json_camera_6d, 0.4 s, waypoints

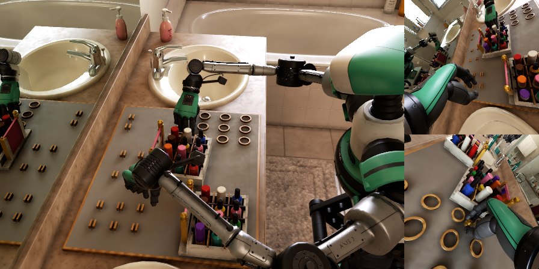R -38 -10 1490, -1 80 60, -24 58 -78, 14, tips 15 31 125, 24 59 126, 7 60 126, -10 40 66, -22 39 60. L -121 149 1026, 0 77 64, 39 59 -71, 14, tips 15 -32 124, 24 -61 125, 6 -61 126, -10 -40 66, -21 -40 59. Base. Camera 972, -1 -77 -64
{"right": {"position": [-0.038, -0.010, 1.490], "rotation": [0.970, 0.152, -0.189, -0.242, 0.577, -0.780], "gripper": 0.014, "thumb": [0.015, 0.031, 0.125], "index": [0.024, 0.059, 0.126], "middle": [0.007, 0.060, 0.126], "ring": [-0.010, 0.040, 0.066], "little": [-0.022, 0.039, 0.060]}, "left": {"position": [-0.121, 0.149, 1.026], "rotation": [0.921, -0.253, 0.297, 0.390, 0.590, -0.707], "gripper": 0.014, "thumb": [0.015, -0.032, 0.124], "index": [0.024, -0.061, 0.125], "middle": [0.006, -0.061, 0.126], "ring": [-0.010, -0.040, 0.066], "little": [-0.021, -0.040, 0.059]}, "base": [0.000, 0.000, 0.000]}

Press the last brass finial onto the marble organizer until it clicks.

{"right": {"position": [-0.038, -0.010, 1.490], "rotation": [0.970, 0.149, -0.191, -0.242, 0.577, -0.780], "gripper": 0.008, "thumb": [0.015, 0.031, 0.124], "index": [0.024, 0.055, 0.126], "middle": [0.007, 0.052, 0.126], "ring": [-0.010, 0.040, 0.066], "little": [-0.022, 0.039, 0.060]}, "left": {"position": [-0.121, 0.148, 1.026], "rotation": [0.921, -0.253, 0.297, 0.390, 0.590, -0.707], "gripper": 0.014, "thumb": [0.015, -0.032, 0.124], "index": [0.024, -0.061, 0.125], "middle": [0.006, -0.061, 0.126], "ring": [-0.010, -0.040, 0.065], "little": [-0.022, -0.040, 0.058]}, "base": [0.000, 0.000, 0.000]}
